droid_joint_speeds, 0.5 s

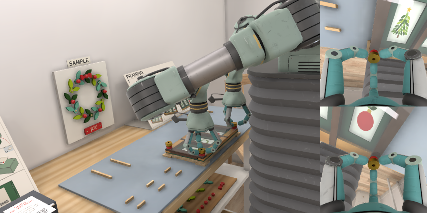R joints 88 30 -126 127 -136 73 -4, 344 -136 53, 1 1 -100, -5 -100 -1, 28, tips 0 -22 132, 19 11 133, -20 11 133. L joints 64 38 -94 126 -151 104 6, 345 142 52, -1 0 -100, 64 -77 -1, 29, tips 0 22 133, 20 -11 133, -19 -11 133. Torso joints 434. Base. Camera -101 921 492, 59 -76 -28, -80 -59 -9

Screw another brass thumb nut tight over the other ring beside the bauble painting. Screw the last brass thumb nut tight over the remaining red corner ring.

[0.11, -0.09, -0.16, 0.00, 0.04, -0.16, -1.84, 0.80, 0.000, 0.000, 0.000, 0.000, 0.000, 0.000, 0.000, 0.000, 0.000, -0.17, -0.01, 0.21, 0.01, -0.16, 0.21, 1.78, 0.80, 0.000, 0.000, 0.000, 0.000, 0.000, 0.000, 0.000, 0.000, 0.000, 0.000, 0.000, 0.000, 0.000]
